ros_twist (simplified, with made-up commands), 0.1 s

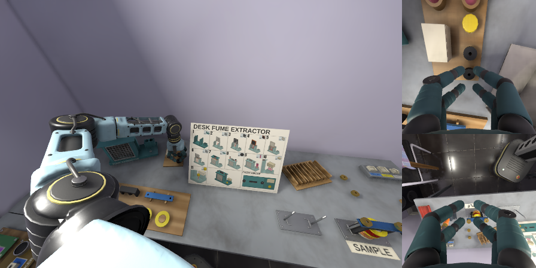R 432 -497 323, 0 0 -100, -41 91 0, 15, tips 19 -16 131, 19 16 131, -19 16 131, -19 -15 131. L 415 417 52, 0 0 -100, 64 -77 0, 13, tips 19 15 131, 19 -15 131, -19 -15 131, -19 15 131. Base. Head 36 42. Camera 121 49 628, 60 44 -67, 59 -81 0

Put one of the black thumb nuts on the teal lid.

right_twist: {linear: {x: 0.000, y: 0.000, z: 0.000}, angular: {x: 0.00, y: 0.00, z: 0.00}}
right_gripper: {position: 0.015}
right_thumb: {thumb_x: 0.000, thumb_y: 0.000, thumb_z: 0.000}
right_index: {index_x: 0.000, index_y: 0.000, index_z: 0.000}
right_middle: {middle_x: 0.000, middle_y: 0.000, middle_z: 0.000}
right_ring: {ring_x: 0.000, ring_y: 0.000, ring_z: 0.000}
left_twist: {linear: {x: 0.000, y: -0.001, z: -0.055}, angular: {x: -0.06, y: 0.01, z: 0.00}}
left_gripper: {position: 0.013}
left_thumb: {thumb_x: 0.000, thumb_y: -0.028, thumb_z: 0.000}
left_index: {index_x: 0.000, index_y: 0.034, index_z: 0.000}
left_middle: {middle_x: 0.000, middle_y: 0.029, middle_z: 0.000}
left_ring: {ring_x: 0.000, ring_y: -0.029, ring_z: 0.000}
cmd_vel: {linear: {x: 0.000, y: 0.000}, angular: {z: 0.00}}
head: {pan: 0.00, tilt: 0.00}
